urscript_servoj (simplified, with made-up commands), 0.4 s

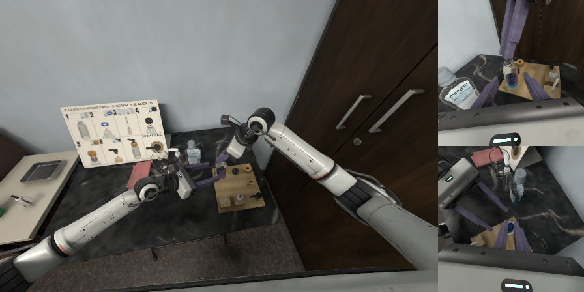R joints 44 23 -47 97 -126 83 -11, 518 -40 866, 22 39 -89, 87 -49 0, 16. L joints 22 37 -54 100 -116 23 -28, 487 5 813, 47 -77 -44, -85 -52 0, 72. Torso joints 380. Base. Head -4 48. Camera 149 -5 1348, 67 -4 -74, -7 -100 0
right: servoj([0.7753, 0.4081, -0.8273, 1.6876, -2.2062, 1.4539, -0.1869])
right: rq_move(222)
left: servoj([0.3829, 0.6447, -0.9383, 1.7451, -2.0180, 0.3951, -0.4873])
left: rq_move(112)
set_torso([0.380])
set_base([0.000, 0.000, 0.0000])
set_head([-0.0663, 0.8355])

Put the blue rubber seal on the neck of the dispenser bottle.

right: servoj([0.7645, 0.4059, -0.8351, 1.6762, -2.2156, 1.4345, -0.1933])
right: rq_move(225)
set_base([0.000, 0.000, -0.0001])
set_head([-0.0657, 0.8341])
